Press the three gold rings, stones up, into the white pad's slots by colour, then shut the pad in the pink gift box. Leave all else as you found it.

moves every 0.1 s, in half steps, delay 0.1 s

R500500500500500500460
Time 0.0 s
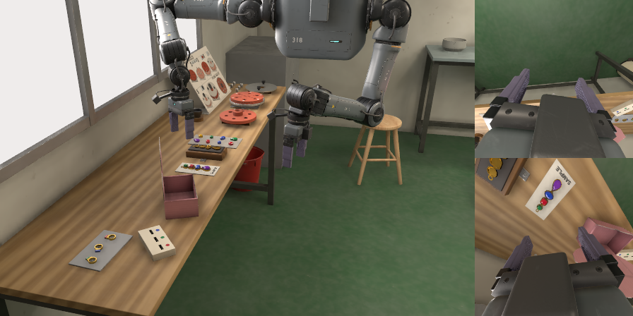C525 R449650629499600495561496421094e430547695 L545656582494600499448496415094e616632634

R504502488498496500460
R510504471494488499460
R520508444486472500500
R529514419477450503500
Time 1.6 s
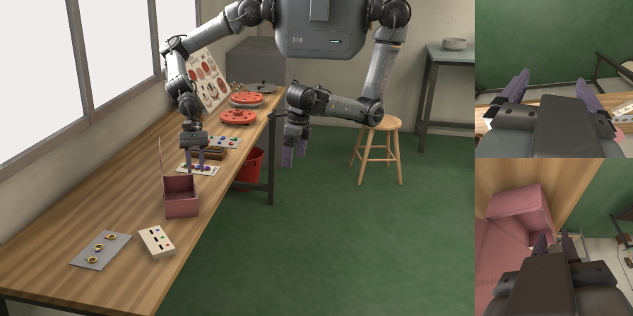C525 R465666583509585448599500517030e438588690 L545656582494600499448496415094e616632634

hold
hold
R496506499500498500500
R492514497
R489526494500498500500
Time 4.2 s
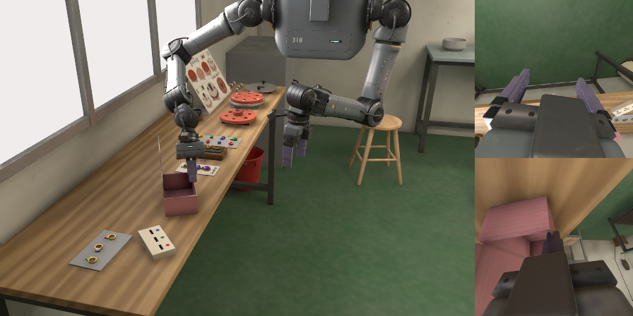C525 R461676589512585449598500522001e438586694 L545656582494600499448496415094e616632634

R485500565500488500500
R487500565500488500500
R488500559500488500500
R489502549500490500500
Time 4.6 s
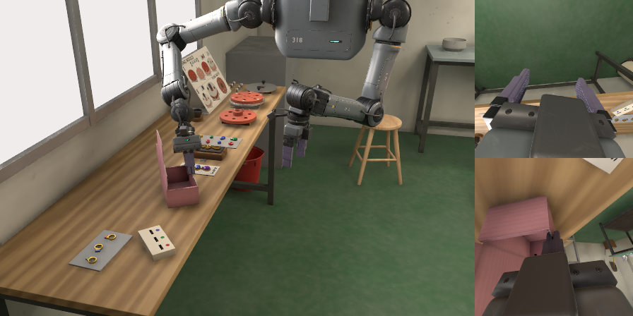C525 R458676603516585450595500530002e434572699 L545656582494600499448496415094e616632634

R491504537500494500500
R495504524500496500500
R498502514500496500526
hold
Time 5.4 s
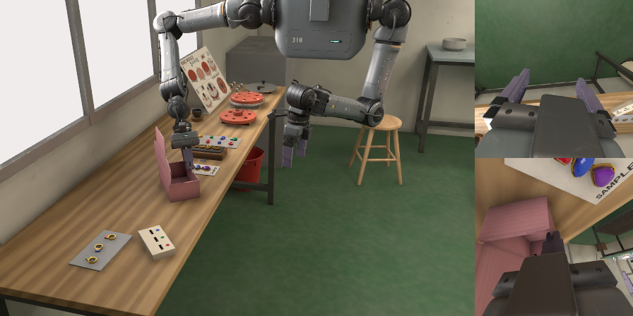C525 R456677611519585451593500535017e433565699 L545656582494600499448496415094e616632634

hold
hold
R500498500
R500486500
R500470500
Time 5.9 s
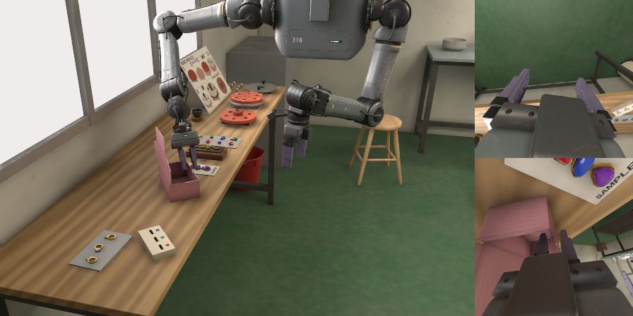C525 R456676611519585451594500535028e432564699 L545656582494600499448496415094e616632634

R498456500
R498450500
R500464500
R502482500
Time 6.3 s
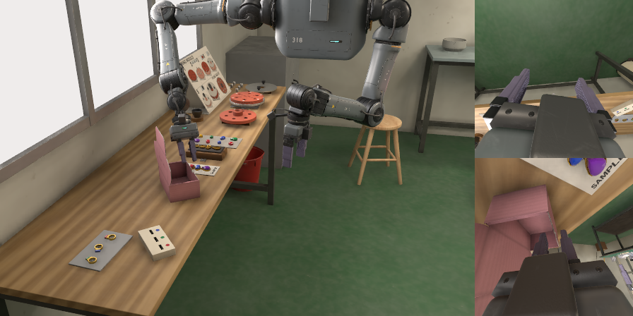C525 R456667611518585451593500535028e430552695 L545656582494600499448496415094e616632634

hold
hold
hold
hold
R500500498500502498500
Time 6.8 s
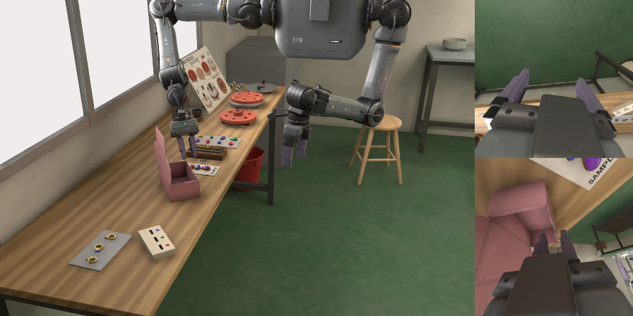C525 R456666611519585451594500535028e430551695 L545656582494600499448496415094e616632634

R500498498501506496500
R503496496501510496500
R504496497503512494500
R509496495503516490500
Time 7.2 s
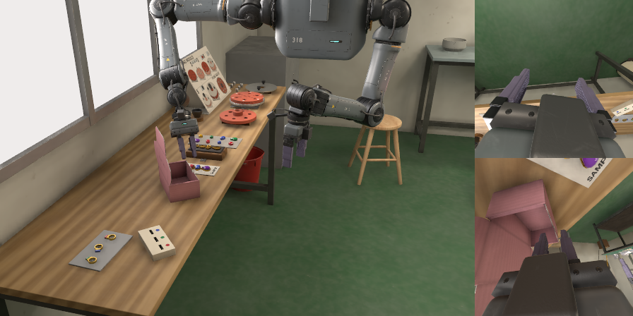C525 R457665610518585450595497530028e430551695 L545656582494600499448496415094e616632634

R509494491504518486500
R509494491506522485500
R511492491506526485500
R516490488506528483500
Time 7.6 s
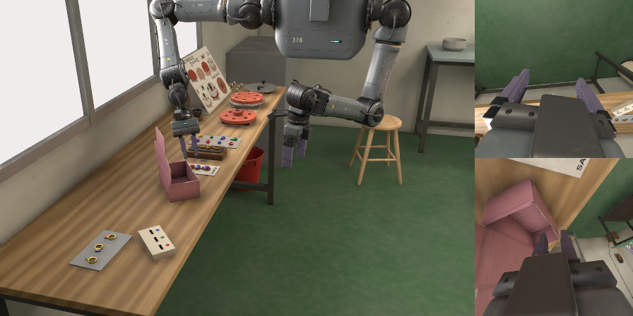C525 R459664609519585451598486515028e430552695 L545656582494600499448496415094e616632634

R516490486509530481500
R518488486509532479500
R520486485509536477500
R522484483509538475500
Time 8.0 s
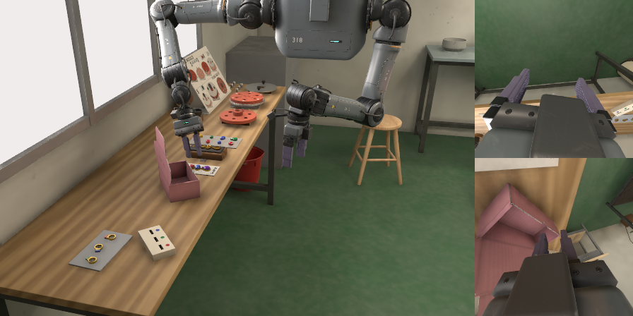C525 R463661606520585451595471490028e431555696 L545656582494600499448496415094e616632634

R525484481510538473500e502516498
R525482479512540473500e499512494
R527480477512542473500e499512490
R531478476514544472500
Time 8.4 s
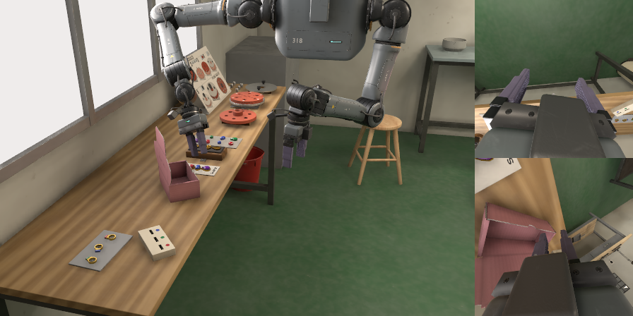C525 R468657601523584451580456461028e431558695 L545656582494600499448496415094e616632634

R531478478514544472500
R529474478514546472500e500514486
R529472476514546472500e498510482
R532470474514544472500e499512480
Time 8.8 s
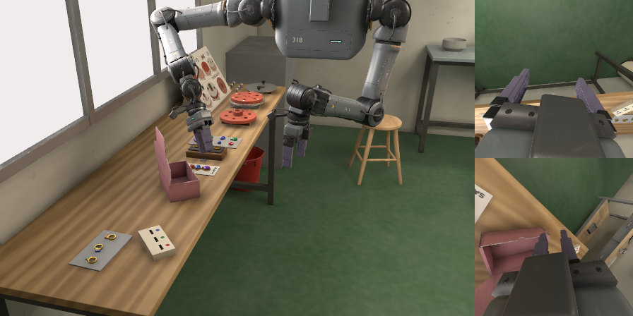C525 R475652596524584452551447432028e431562692 L545656582494600499448496415094e616632634

R531470478516544472500e499512478
R529470478516546474500e499512476
R527468477513546476500e499508474
R525466479513544478500e500504472
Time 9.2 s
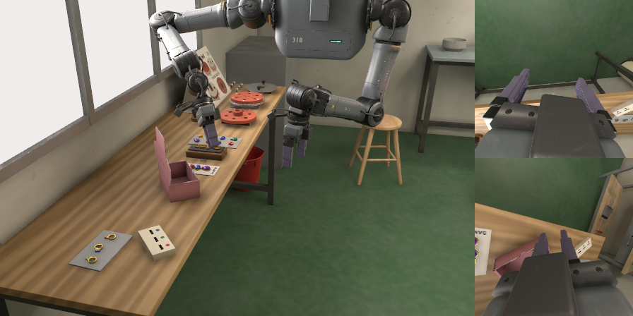C525 R481645591525585453513449415028e430564687 L545656582494600499448496415094e616632634

R525466481515544478500e498504471
R523466481513544478500e500500468
R519466482513544480500e500498468
R516464484513544482500e498492467
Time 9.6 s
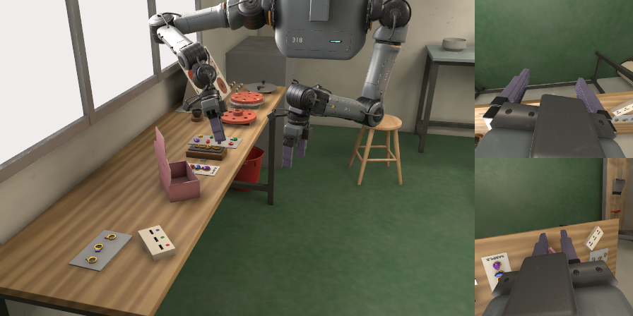C525 R487638587523585453475458412028e430564680 L545656582494600499448496415094e616632634

R514464484510542483500e501492466
R510464485508542485500e500492472
R508466487508542487500e498488471
R506466487506540489500e500482468
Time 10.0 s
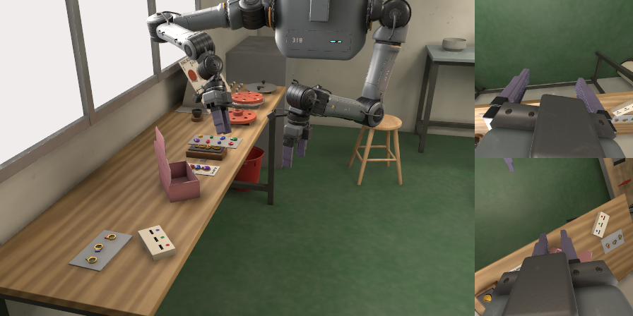C525 R489630584519586452444470423028e430562673 L545656582494600499448496415094e616632634

R502466486504538488500e502484472
R499466490504536488500e503482474
R499468492501536490500e501482478
R497468490501534492500e501480474
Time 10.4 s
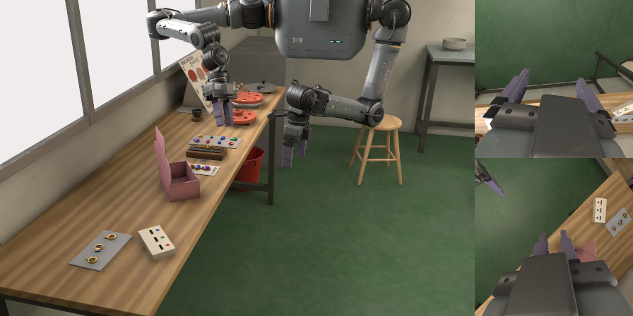C525 R490622581512586450422477442028e430558668 L545656582494600499448496415094e616632634

R495470491501532492500e501482478
R493470493499530494500e500480482
R495474493497528494500e502480484
R493476493497524496500e502482486
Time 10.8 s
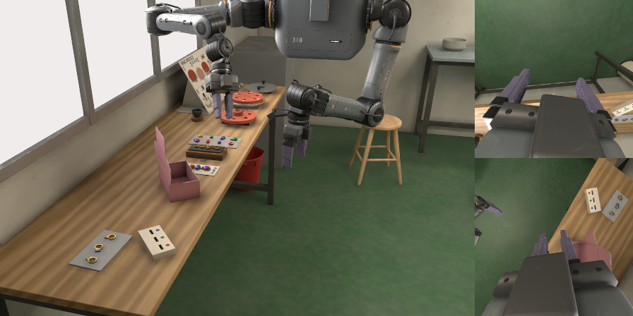C525 R489616579504585448409482463028e431553663 L545656582494600499448496415094e616632634

R493478495497522496500e504486488
R495480495497520496500e502486488
R494482497499516496500e499484490
R494484497498514498500e501488490
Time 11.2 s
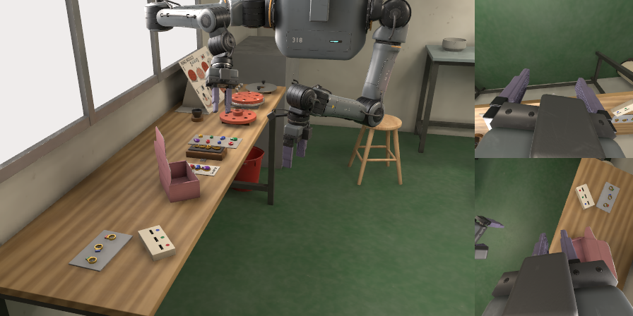C525 R487611578499584445404484479028e431550661 L545656582494600499448496415094e616632634

R496488497498510498500e503494494
R498492498498508498500e503494496
R498496500498504500500e498498498
Re498498500
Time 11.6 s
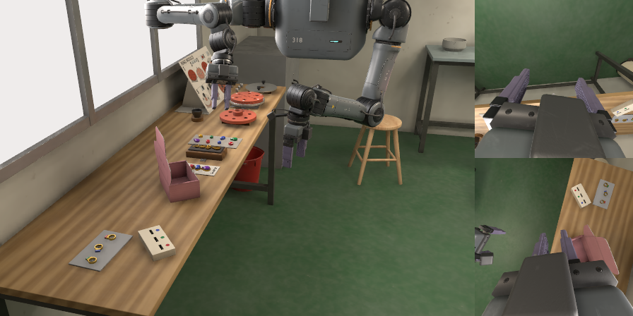C525 R486609578496583445402486486028e431549660 L545656582494600499448496415094e616632634

hold
hold
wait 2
L500500498
L501502492496502499500
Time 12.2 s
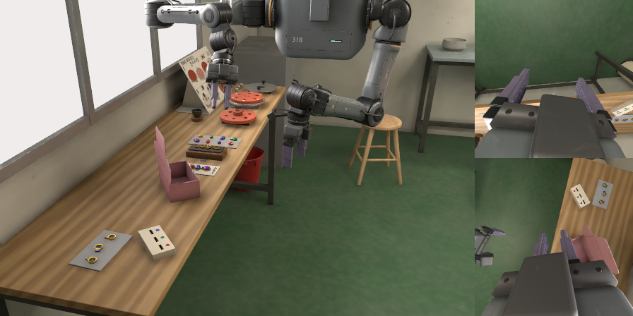C525 R486608578496583444402485486028e431549660 L545656582494600499448496415094e616631634

L500504484492506501500
L501506474490508503500
L503508464486512502500
L504508454479516503500
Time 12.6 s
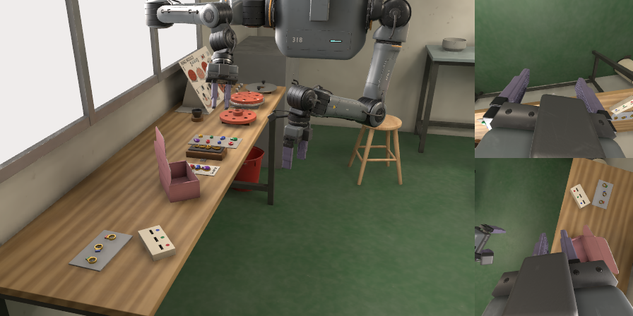C525 R486608578496583444402485486028e431549660 L545657578493599493444490418094e618631632

L503508446475518505500
L504508440473524504500
L501506436469528504500
L499502431467530504500
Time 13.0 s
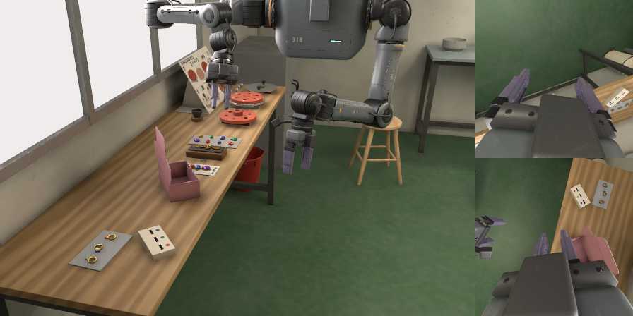C525 R486608578496583444402485486028e431549660 L546659565488596475432474431094e625631628

L499500429465536503500
L499496431465540505500e544496474
L499494435465544505500e548492470
L498492439465548503500
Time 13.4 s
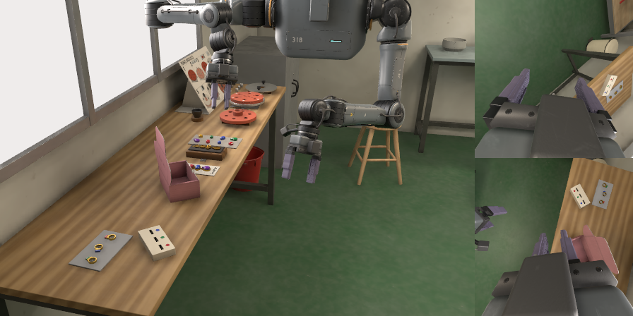C525 R486608578496583444402486486028e431549660 L545659550475586456418457462094e635630621

L497490447465552503500e555484467
L499490460467554504500e559482466
L506490471469556502500e563478468
L515492482471560502500e565472468
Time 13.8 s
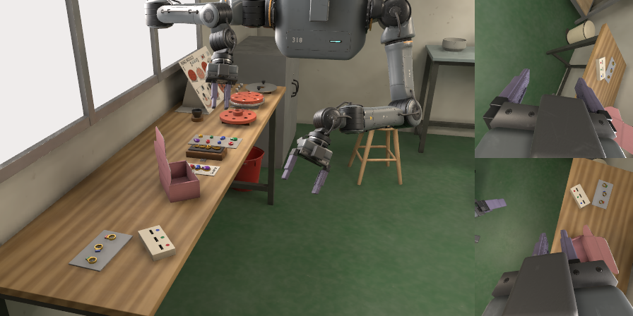C525 R486608578496583444402486486028e431549660 L545656540454573450413451509094e647626614

L529498492476562501500e571466469
L554506501482560498500e577460470
L584512507489554494500e586452473
L618520508497544492500e592442478
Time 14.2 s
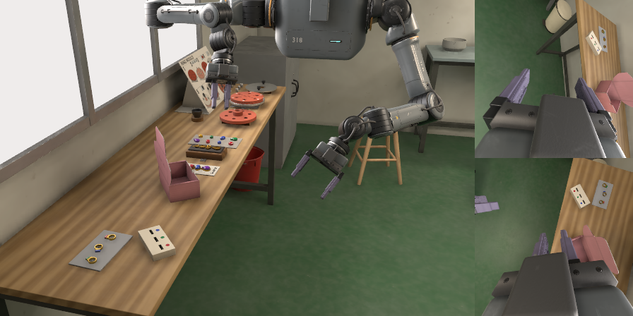C525 R486608578496583444402486486028e431549660 L554657539434566464428458555094e664617608

R500500500 L645526503504532484500e595436486
L664528498509518479500e590432494
L676526495513506476500e587428502
L682518496514498474500e582424509
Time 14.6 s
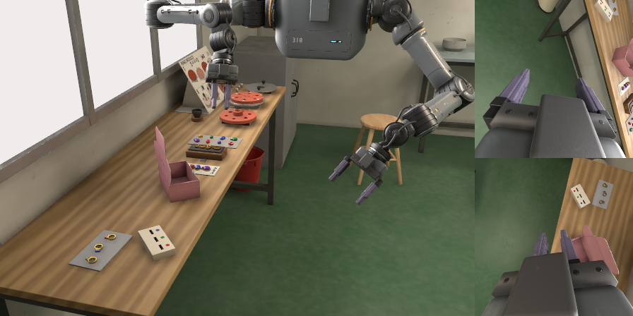C525 R486608578496583444402486486028e431549660 L587662539437575480436464567094e684602606

L684508496512494471500e575422512
L682498500512492471500e569420515
L677486506514490474500e562418518
L670474511514488474500e554418521
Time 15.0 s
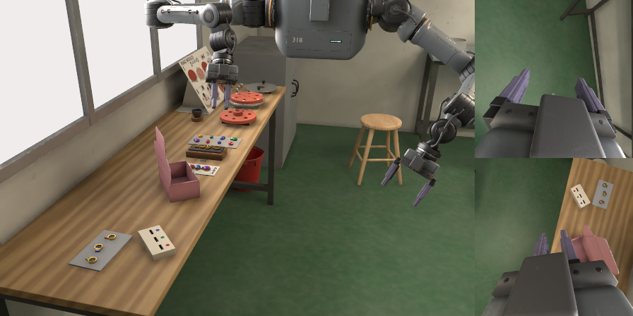C525 R486608578496583444402486486028e431549660 L627663539455588485426472561094e700584610

L661464516511488475500e547416522
L651458518511486477500
L640454523511486477500
L628448523511486479500
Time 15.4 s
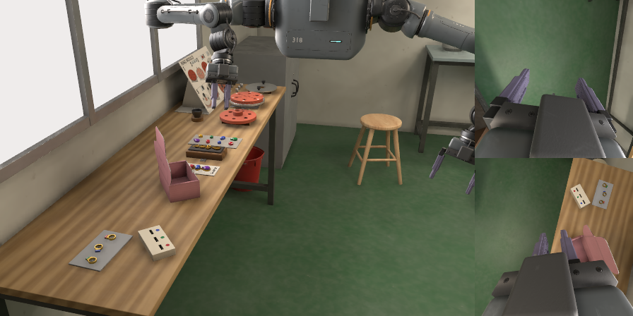C525 R486608578496583444402486486028e431549660 L662654543473596490416481551094e709566615

L616444526511486481500
L603444526510488483500
L591446526508488485500
L579448525506488485500
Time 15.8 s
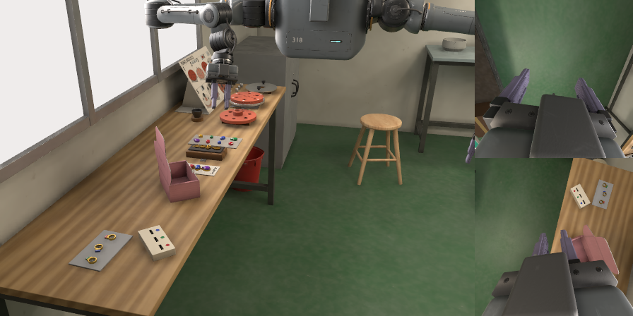C525 R486608578496583444402486486028e431549660 L687642548487599495409490541094e713551620

L570450523506488487500
L558456522505490491500
L548462519505492491500
L536468515503492492500
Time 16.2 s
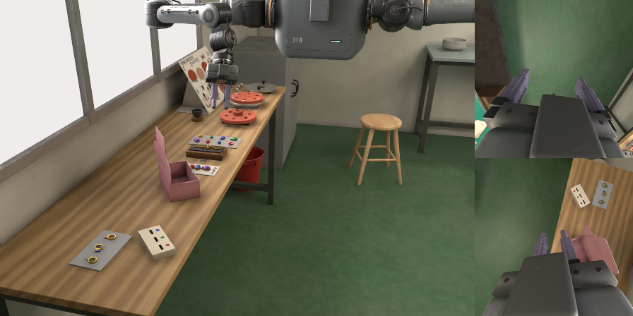C525 R486608578496583444402486486028e431549660 L702631553496600498406497533094e714541624

L527474512503494494500
L519484511503496496500
L509492505
hold
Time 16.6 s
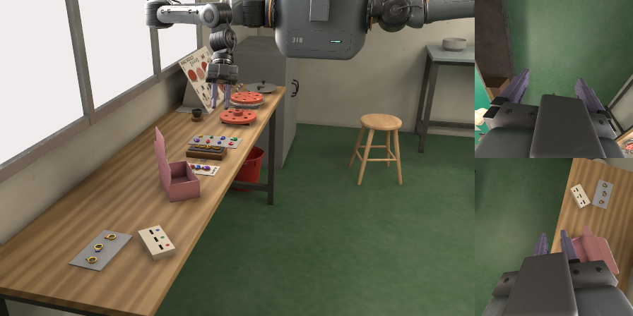C525 R486608578496583444402486486028e431549660 L707627556500600500404500529094e714537626

hold
hold
B501499496
B503496485
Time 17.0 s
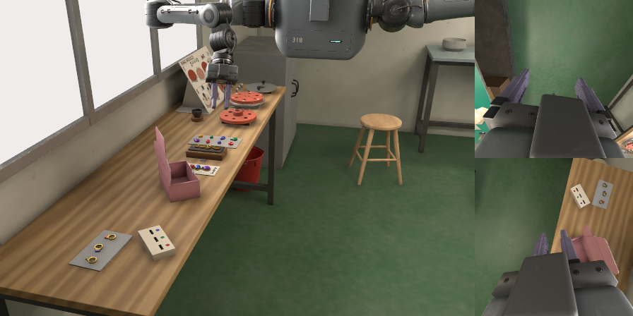C525 R486608578496583444402486486028e431549661 L707626555500600500404500529094e714537625

B505493470
B508490456
B510487445
B511484437
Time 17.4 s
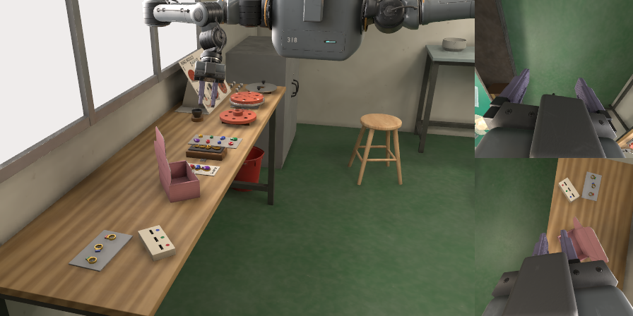C525 R470608588488583445401485499028e426549677 L686626538500600500409500541094e701537606

L498500500 B512483432
B513483430
B512483431
B511484436
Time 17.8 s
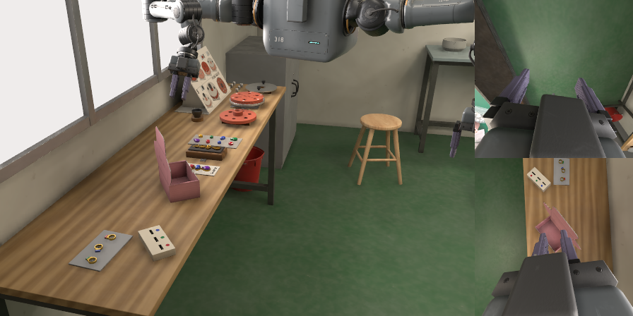C525 R445608609477583449403485520028e421549706 L645626514500600500420500559094e675538578

B510486444
B508489454
B506493467
B503496482
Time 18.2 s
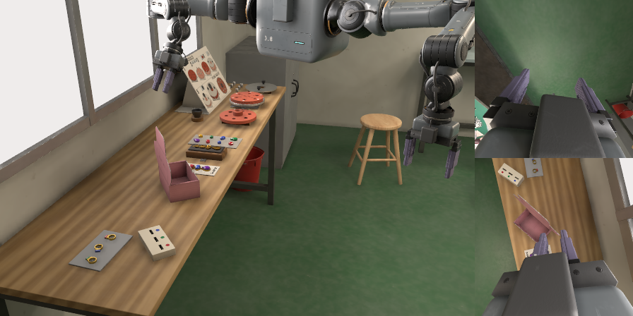C525 R431608627470583453407485534028e421549726 L615626504500600500429500570094e654538563

B501499492
B503499488
B507497474
B512495459
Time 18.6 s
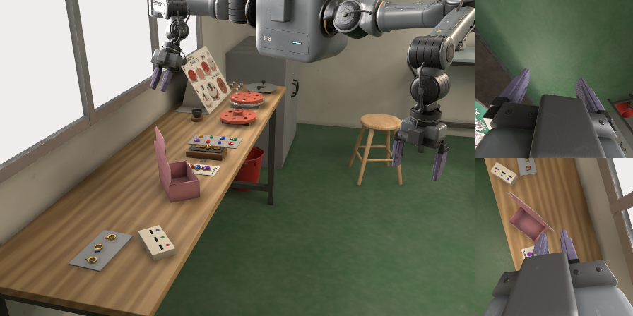C525 R428609633468583454409486538028e422549732 L606626501500600500433500574094e647537557

B515493447
B517491437
B519490432
B519490429
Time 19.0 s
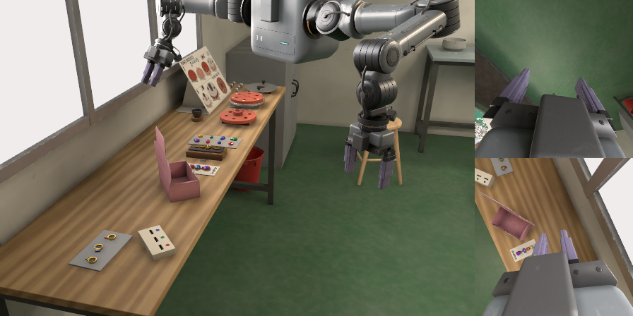C525 R415608655460583461417485554028e428549753 L566626492500600500447500585094e617538540

B519491430
B517492435
B515492443
B513494453
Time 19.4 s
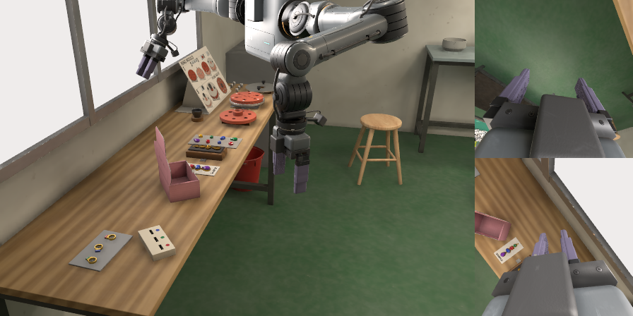C525 R406608680453583470430486570028e439549774 L522626490500600500465500594094e581538527

B509496466
B505498480
B502499491
B503500489
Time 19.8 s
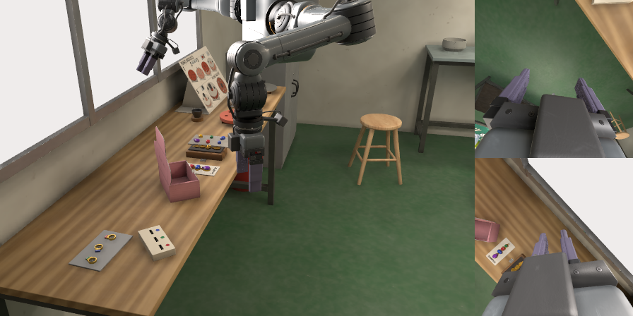C525 R404608690451583473435486575028e444549781 L506626492500600500472500596094e568538525

B508501476
B513501461
B516501448
B518500438
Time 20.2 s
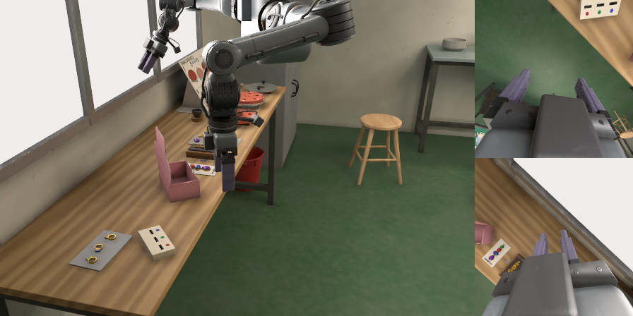C525 R403608702448583479444485581028e452549788 L482626494500600500483500599094e548537520

B520500432
B522501430
B522501430
B520500434
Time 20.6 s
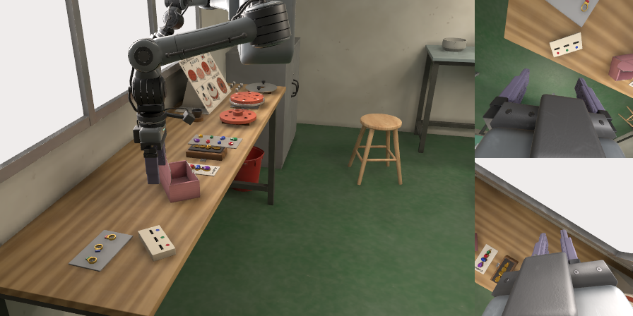C525 R405608726445583490462486592028e471549800 L438626507500600500504500600094e507538518

B517500441
B514501451
B511501464
B507500478
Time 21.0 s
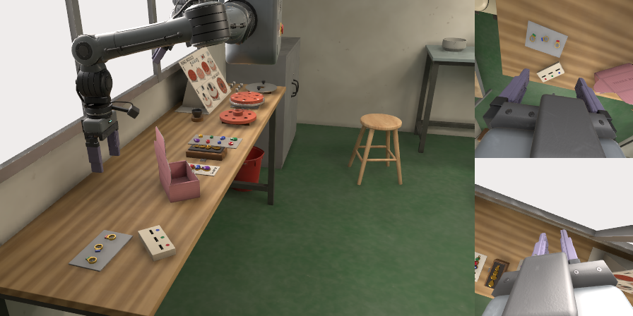C525 R409608744444583499477486596028e487549806 L408626522500600500520500598094e478538521

B503500491
hold
hold
hold
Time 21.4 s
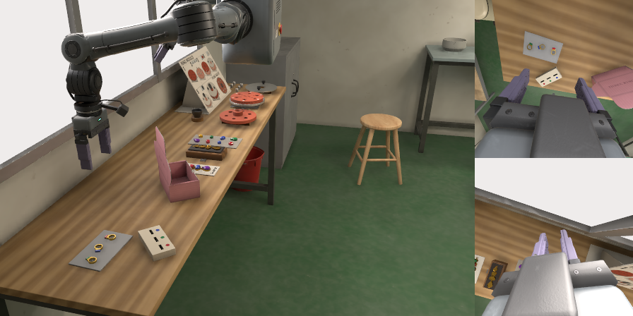C525 R410608745444583500478486597028e488549807 L405626523500600500521500598094e475538522

hold
R500502500 L500502500
R500512500e500512500 L500512500e500512500
R500528500e500528500 L500528500e500530500
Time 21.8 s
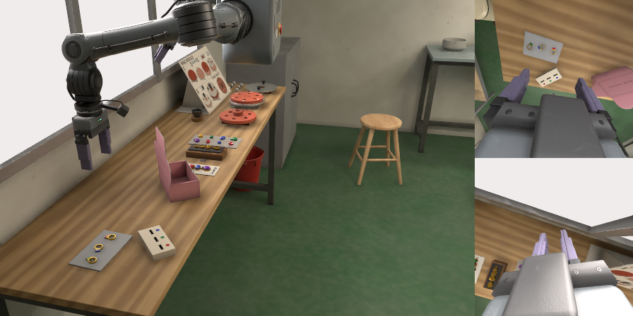C525 R410610745444583500478485597028e488550807 L405627523500600500521500598094e475538522

R502540500e500540500 L502540500e500540500
R500542500e500542500 L500542500e500542500
R500536500e500538500 L498536500e500538500
R500522500e500524500 L500522500e500524500
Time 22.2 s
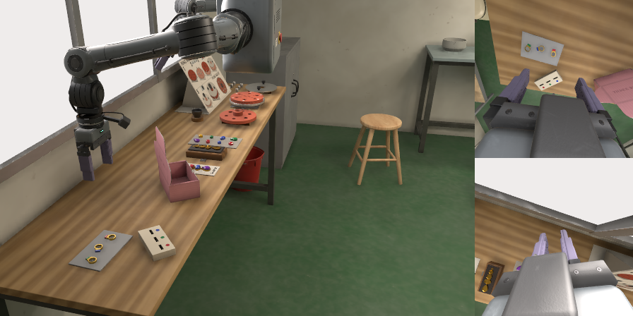C525 R410618745444583500478485597028e488559807 L405636523500600500521500598094e475547522

R500506500
hold
hold
hold
hold
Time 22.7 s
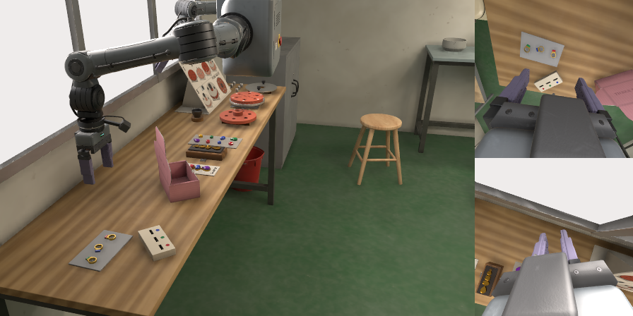C525 R410619745444583500478485597028e488559807 L405637523500600500521500598094e475548522

L498516488500502500460
L495536475500506500460e492506501
L495560459500514500460e482524502
L491578444500520500500
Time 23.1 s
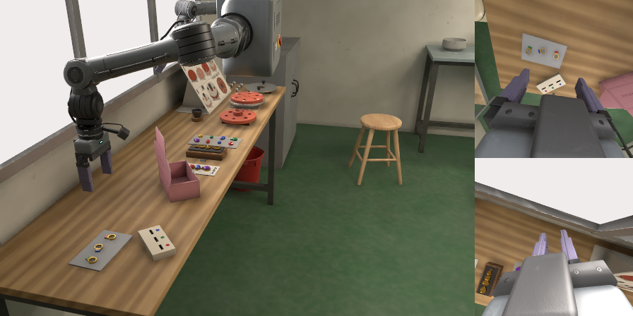C525 R410619745444583500478486597028e488560807 L404645518500600500527500596080e473551522

L490588438500524500460
L490592436498528502466
L490594436498528502500
L490594440500526500500
